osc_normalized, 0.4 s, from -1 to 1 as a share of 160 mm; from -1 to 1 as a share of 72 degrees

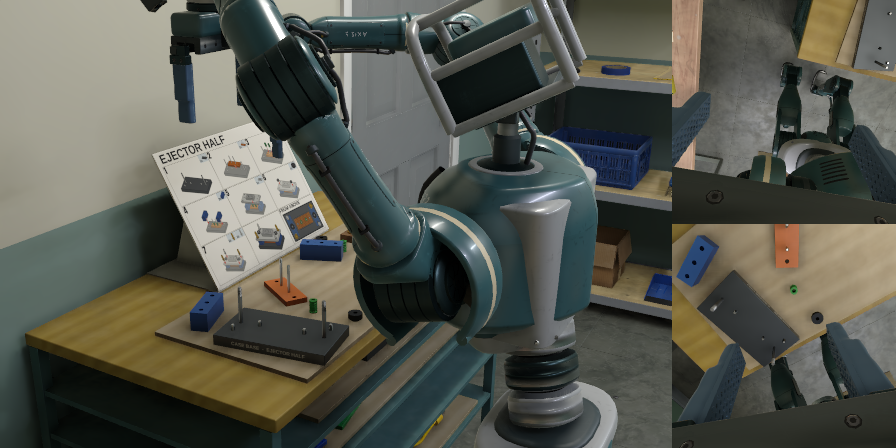R 486 -158 334, 0 0 -100, -34 -94 0, 66. L 347 231 496, 0 0 -100, 0 -100 0, 110. Base. Camera -332 1073 713, 48 -81 -34, -86 -51 0

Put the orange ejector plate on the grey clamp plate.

[0.170, -0.126, -0.533, -0.005, 0.000, -0.085, -0.19, 0.000, 0.000, 0.000, 0.000, 0.000, 0.000, -1.00, 0.000, 0.000, 0.000]
